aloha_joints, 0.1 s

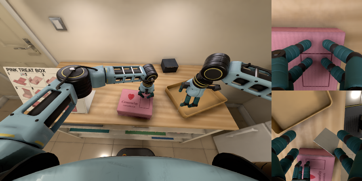R joints 89 75 -89 131 85 -88 -115, 382 -258 192, 9 -1 -100, -99 14 -9, 69, tips 19 -43 131, 19 42 131, -19 41 131, -19 -42 131. L joints 81 0 -101 70 -100 74 -25, 480 -70 73, 10 -2 -100, -15 -99 0, 18, tips 19 17 131, 19 -17 131, -19 -16 131, -19 16 131. Torso joints 787. Base. Head 0 54. Camera 124 -2 617, 58 0 -81, 0 -100 0
[1.409, -0.006, -1.763, 1.222, -1.751, 1.292, -0.439, 0.16, 0.019, 0.017, 0.131, 0.019, -0.017, 0.131, -0.019, -0.016, 0.131, -0.019, 0.016, 0.131, 1.545, 1.302, -1.552, 2.292, 1.480, -1.532, -2.007, 0.61, 0.019, -0.043, 0.131, 0.019, 0.042, 0.131, -0.019, 0.041, 0.131, -0.019, -0.042, 0.131, 0.787, 0.000, 0.000, 0.000, 0.001, 0.950]

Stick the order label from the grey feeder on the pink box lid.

[1.404, -0.007, -1.771, 1.220, -1.761, 1.283, -0.435, 0.20, 0.019, 0.020, 0.130, 0.019, -0.020, 0.131, -0.019, -0.027, 0.133, -0.019, 0.027, 0.133, 1.545, 1.300, -1.552, 2.288, 1.481, -1.532, -2.009, 0.62, 0.019, -0.042, 0.131, 0.019, 0.043, 0.131, -0.019, 0.042, 0.131, -0.019, -0.043, 0.131, 0.786, 0.000, 0.000, 0.000, 0.002, 0.950]
